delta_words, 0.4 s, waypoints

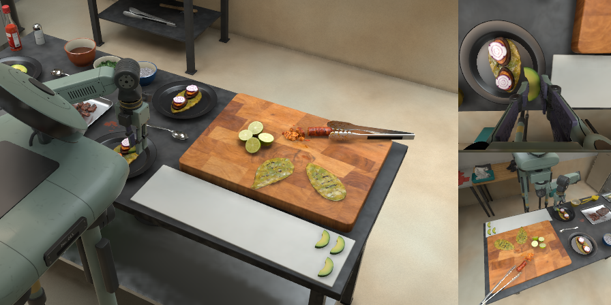R -266 1118 1321, 1 100 0, 88 -1 -48, 21. Base. Camera 1228, 1 66 75, 100 -1 0

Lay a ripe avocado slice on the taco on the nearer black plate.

R left 39 down 13 away 10 cw 3 close 1
